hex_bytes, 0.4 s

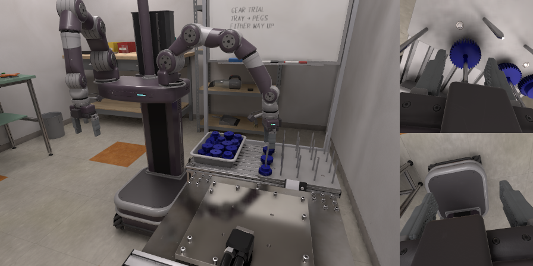R -504 393 974, 0 100 0, -94 0 33, 94. L 305 466 977, 7 100 0, 0 -1 -100, 59. Base. Camera 524, -1 39 92, 100 2 0

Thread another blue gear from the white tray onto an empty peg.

80080080080080080000064A6C55128007D9773675800800800
